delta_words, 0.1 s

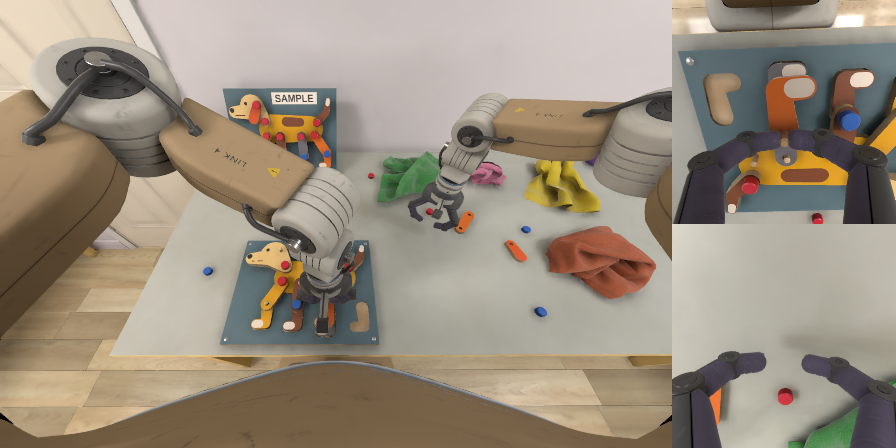R 259 513 379, 0 100 -1, -86 0 50, 30, tips 0 -24 130, 0 23 131. L -18 491 154, 0 100 0, -100 0 -1, 3, tips 0 11 129, 0 -9 130. Base. Head 0 53. Camera 553, 0 80 59, 100 0 0

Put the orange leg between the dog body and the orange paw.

R right 41 down 5 away 27 cw 8 open 1t500500500i500500500 L right 0 close 3t500488493i500520485 B500500500 E501500
